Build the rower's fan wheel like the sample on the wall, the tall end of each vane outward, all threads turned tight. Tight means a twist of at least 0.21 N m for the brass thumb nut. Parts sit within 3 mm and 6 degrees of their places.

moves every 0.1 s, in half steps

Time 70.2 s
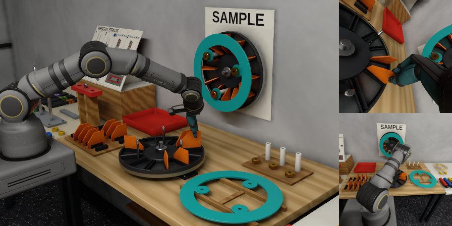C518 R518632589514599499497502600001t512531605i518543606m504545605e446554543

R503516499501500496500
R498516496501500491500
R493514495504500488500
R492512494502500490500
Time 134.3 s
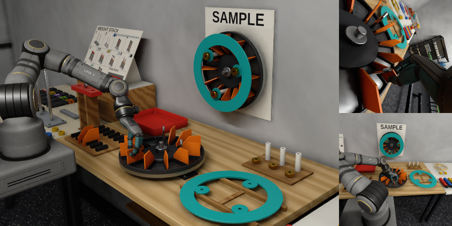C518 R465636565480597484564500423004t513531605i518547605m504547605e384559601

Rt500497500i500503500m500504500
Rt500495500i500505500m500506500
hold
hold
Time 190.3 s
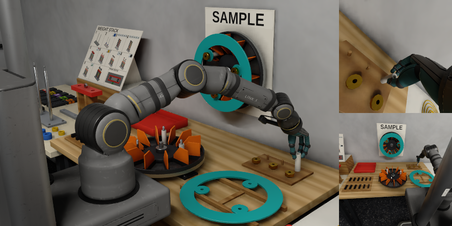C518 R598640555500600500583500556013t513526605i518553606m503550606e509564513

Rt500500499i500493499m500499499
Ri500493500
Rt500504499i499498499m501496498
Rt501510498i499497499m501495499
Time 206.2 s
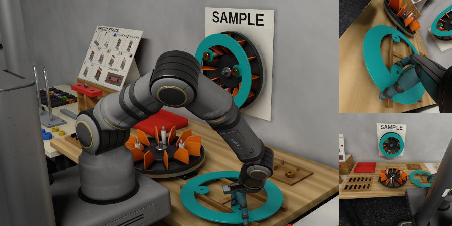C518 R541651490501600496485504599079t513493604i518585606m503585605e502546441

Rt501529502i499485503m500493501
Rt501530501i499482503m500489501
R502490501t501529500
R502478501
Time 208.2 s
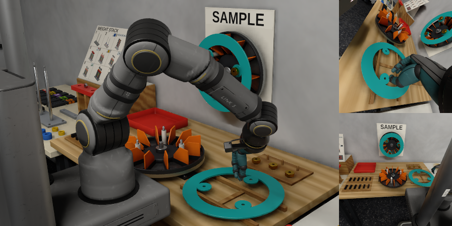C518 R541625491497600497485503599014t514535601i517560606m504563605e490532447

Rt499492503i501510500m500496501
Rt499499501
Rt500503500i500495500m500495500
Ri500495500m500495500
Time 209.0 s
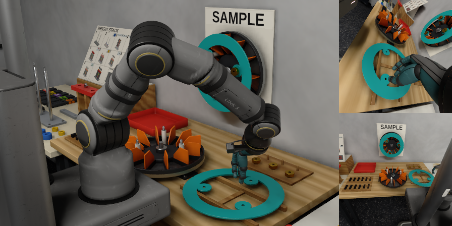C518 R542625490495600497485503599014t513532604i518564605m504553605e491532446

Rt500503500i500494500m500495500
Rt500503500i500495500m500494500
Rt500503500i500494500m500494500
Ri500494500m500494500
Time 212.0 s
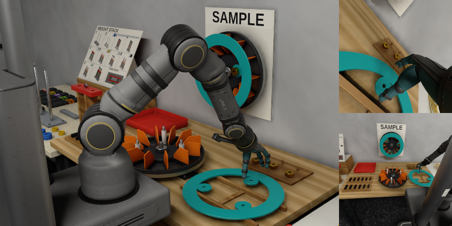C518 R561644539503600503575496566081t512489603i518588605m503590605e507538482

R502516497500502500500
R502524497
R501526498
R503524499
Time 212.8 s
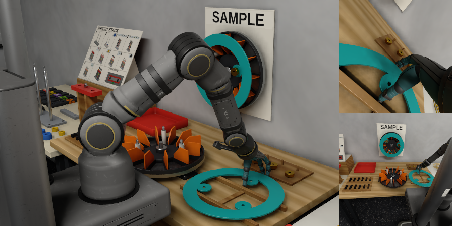C518 R561651539503600502576496565081t513489603i518588605m503590605e511543481

R502508501
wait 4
Ri500502499
hold
R501500498
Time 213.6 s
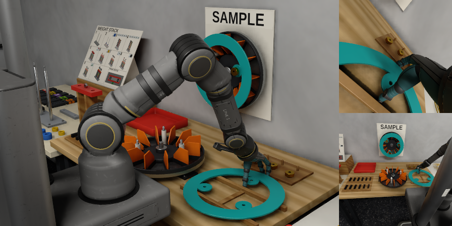C518 R561652539503600502576496565081t513489603i518587605m503590605e512544482

Ri500503499
hold
Rt500501501
Ri500501500
Ri500499500
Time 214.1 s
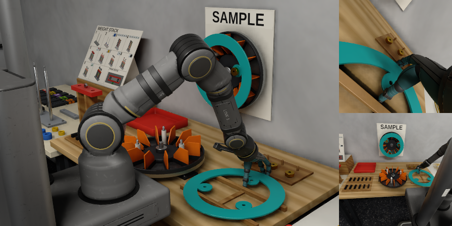C518 R561652539503600502576496565081t513489603i518590604m503590605e512544481

hold
hold
Rt500506501i500491501m500495500
R500500500t500506501
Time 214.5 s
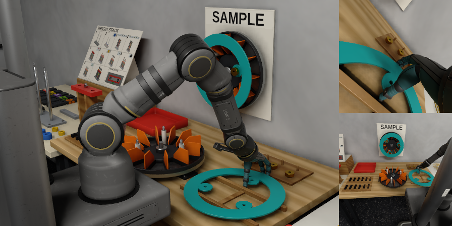C518 R561652539503600502576496565081t513491604i518586604m503587605e512544481

Rt500504501i500497501m500495500
Rt500503501i500499501m500495500
Rm500495500
Rt500509502i500493501m500499500
Rt500521503i499486502m500496501
Rt500531502i499480502m500492501
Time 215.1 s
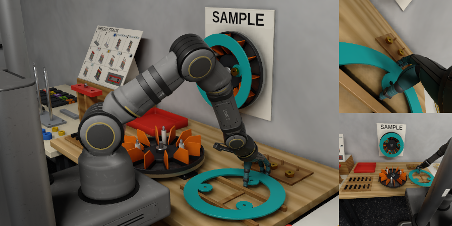C518 R561652539503600502576496565078t513493604i518584605m503584605e512544481

R500496500t500533501i499479502m500490500
R500488500i500478502m500490500
R500474500m500489500
R500456500
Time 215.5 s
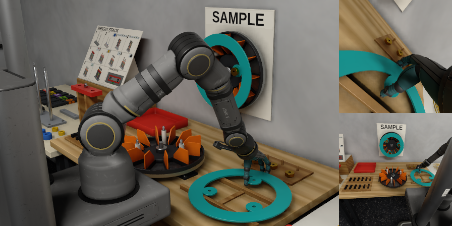C518 R561650539503600503576496565073t513497605i518582605m503583606e511543482

R500438500
R500420500
R501412498t498524499i500482500
R501410498500500500500t502529489i500475493m501478497
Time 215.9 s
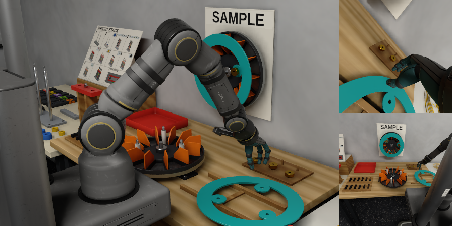C518 R561639539503600503576496565033t513523605i517563607m503573606e504535483

R500414500t500503499i500491498m500498499
R500430500t500498501i500494500m500497500
R500458500t499492504m500498501
Rt499498502i500498501m500496501
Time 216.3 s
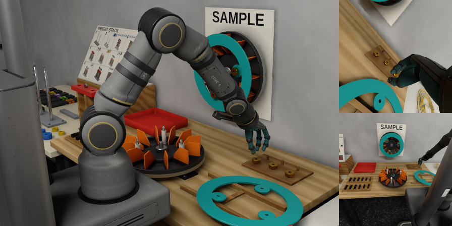C518 R561627539503600503576496565017t513528605i518551605m504564606e496528484

Rt500503500i500495500m500495500
Rt500505500i500494500m500494500
Rt500505500i500494500
Rt500505500i500494500m500494500
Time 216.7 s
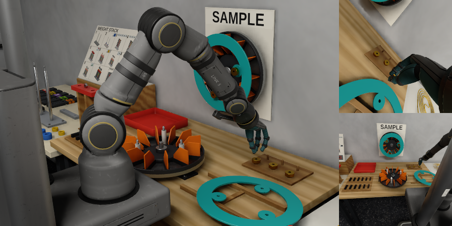C518 R561627539503600503576496565006t513533605i518545606m504557606e495528484

Rt500505500m500494500
R494500494500504500500t500491500i500511500m500498500
R485498486499508502500t500485500i501515500m500505500
R468500472495518504500t500480500i500519500m500512500
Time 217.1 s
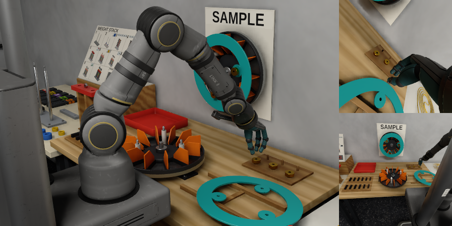C518 R560627538503600502577496563018t513525605i518554606m504557606e495527484

R449500454493530507500t500480499i500520499m500516499
R435500446493538507500t500480499i499519499m500517499
R434498444495538508500t500481499i500519499m500518499
R438498449495536508500t500482499i500516500m500518500
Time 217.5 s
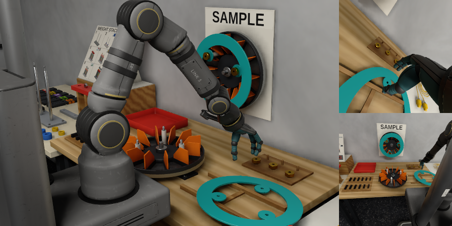C518 R550627529499600499588501547064t513501605i518578605m504578605e483522489

R440500453495534508500t500485499i500514499m500515500
R440500456495534508500
R438500457495534508500
R434506452496538509500m500501500
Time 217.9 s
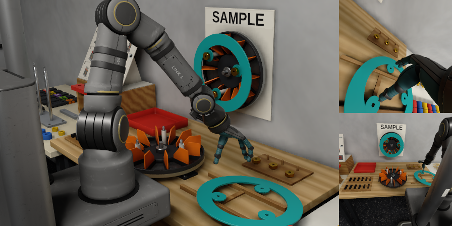C518 R539627522494600497595507529081t513489603i518589604m503590605e470520496

R429516448496542509500
R431532448495544511500
R440550453495544511500
R457562467495540511500
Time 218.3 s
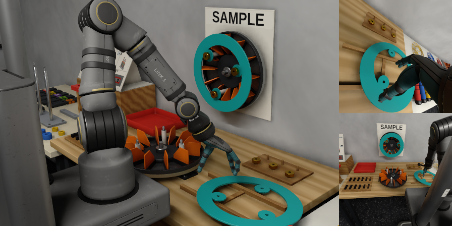C518 R528632514487599497599513505081t513489603i518589604m503590605e459522503

R474566478496536509500
R488556490498526506500
R496542495501518506500
R499524497
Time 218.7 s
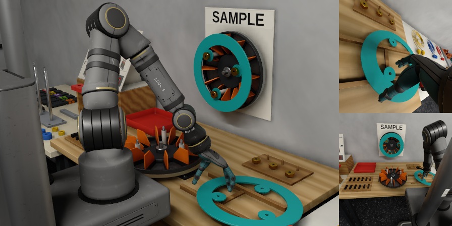C518 R525641512483599499598517490081t513489603i518589604m503590605e461526511

R501510498501504503500
hold
hold
hold
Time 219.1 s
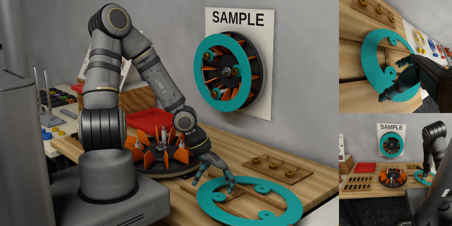C518 R525642512482598499598518489081t513489603i518589604m503590605e463527512

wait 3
R503498499
hold
hold
R503500499
hold
hold
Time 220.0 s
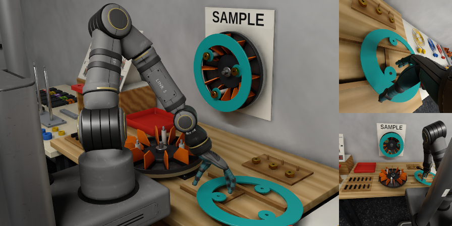C518 R526642512482598499598518489081t513489603i518589604m503590605e463527512

hold
R500510500501502498500
R497518501
R496526499502502497500
R497526498
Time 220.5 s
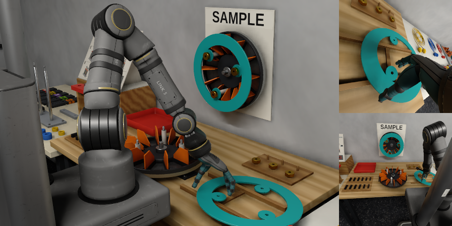C518 R525644512483599500598517489081t513489603i518589604m503590605e465527512

R498524499
R500522500
R500518500
R500514500
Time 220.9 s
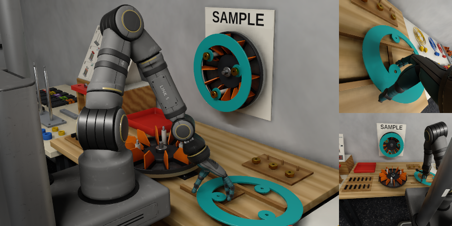C518 R525648512484599500598516488081t513489603i518589604m503590605e471528511

R500508500
R500506500
hold
hold
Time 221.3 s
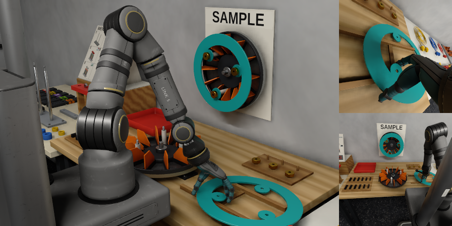C518 R525649512484599500598516488081t513489603i518589604m503590605e473528511

hold
hold
R500502500501500503500
hold
hold
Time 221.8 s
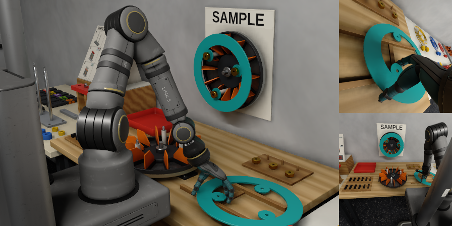C518 R525650512483599500598517489081t513489603i518589604m503590605e473528511

R501500498
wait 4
R500500500
hold
hold
Rt500510501m500495500
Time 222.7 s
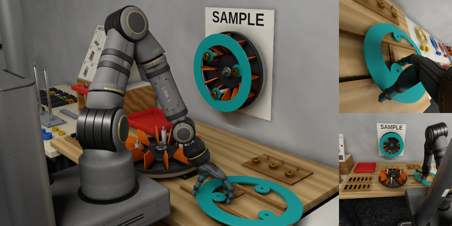C518 R524650512483598500598517489081t513489603i518589604m503590605e473528511

hold
Rt500509501m500495500
R501500498t500501500m500495500
R501500498m500495500
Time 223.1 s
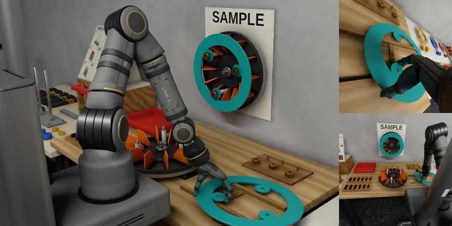C518 R524650512483598500598517489079t513496604i518590604m503584605e473528511

Rt500510501i500495501m500498500
Rt500525501i499486504m500495501
Rt501537497i499479504m500490500
Rt502539496i499478504m500487500
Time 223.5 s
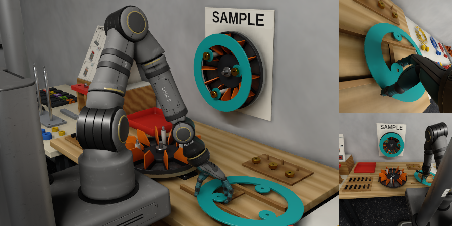C518 R524650512483598500598517489074t513499605i518588605m503584605e473528511

R501498498i499477504
R502494501499502497500
R501490503499504494500
R501488506499510494500
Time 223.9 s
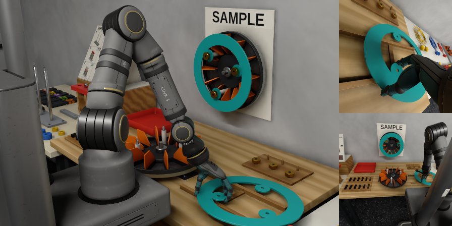C518 R524649512484599501598516487074t513499605i519587605m502583605e472528511

R502484511500514493500
R505482515500520493500
R506478520499522490500
R507478522499524490500e394558562
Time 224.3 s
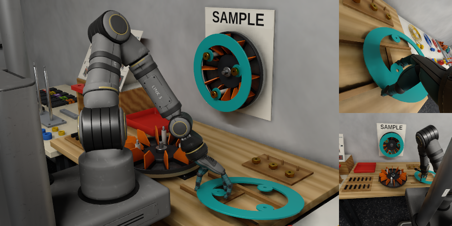C518 R525646515487599502596513477073t512499605i519586605m502583605e461532518

R508478524499524490500e399564556
R508480520498522492500e419562543
R508482517499518494500i496480503m503488500e438554533
R507488512498512496500e460538521
